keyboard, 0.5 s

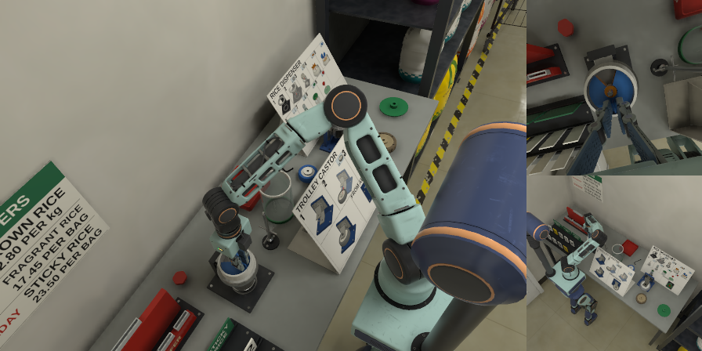R -198 1005 487, -1 100 -2, 52 2 85, 12. Base. Camera 2046, -11 78 61, 99 13 0

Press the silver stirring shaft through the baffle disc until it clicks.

> d1 r23 w1 z32
